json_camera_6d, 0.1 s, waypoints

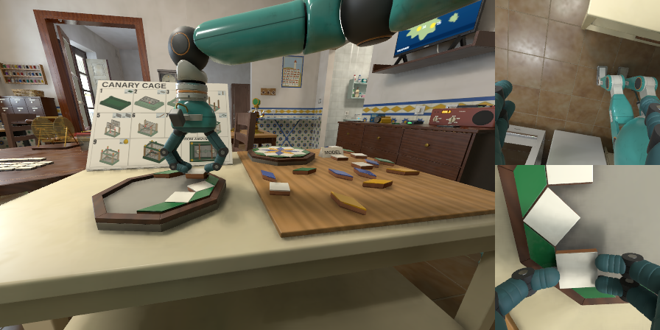R -110 15 390, -1 96 27, -100 -2 4, 32, tips 0 -25 130, 12 24 131, -12 24 131. L -401 -100 -51, 1 96 27, 95 -9 31, 126, tips 0 75 145, 12 -74 147, -12 -74 147. Base. Head -19 16. Camera 158, 0 -96 -27
{"right": {"position": [-0.110, 0.015, 0.390], "rotation": [-0.044, 0.272, -0.961, -0.999, -0.025, 0.038], "gripper": 0.032, "thumb": [0.000, -0.025, 0.130], "index": [0.012, 0.024, 0.131], "middle": [-0.012, 0.024, 0.131]}, "left": {"position": [-0.401, -0.100, -0.051], "rotation": [-0.320, -0.257, 0.912, 0.947, -0.092, 0.307], "gripper": 0.126, "thumb": [0.000, 0.075, 0.145], "index": [0.012, -0.074, 0.147], "middle": [-0.012, -0.074, 0.147]}, "base": [0.000, 0.000, 0.000], "head": [-0.325, 0.278]}

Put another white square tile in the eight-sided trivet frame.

{"right": {"position": [-0.110, 0.025, 0.393], "rotation": [-0.044, 0.272, -0.961, -0.999, -0.025, 0.038], "gripper": 0.017, "thumb": [0.000, -0.019, 0.127], "index": [0.012, 0.019, 0.129], "middle": [-0.012, 0.019, 0.129]}, "left": {"position": [-0.400, -0.101, -0.051], "rotation": [-0.320, -0.259, 0.911, 0.947, -0.088, 0.307], "gripper": 0.126, "thumb": [0.000, 0.075, 0.145], "index": [0.012, -0.074, 0.147], "middle": [-0.012, -0.074, 0.147]}, "base": [0.000, 0.000, 0.000], "head": [-0.323, 0.278]}
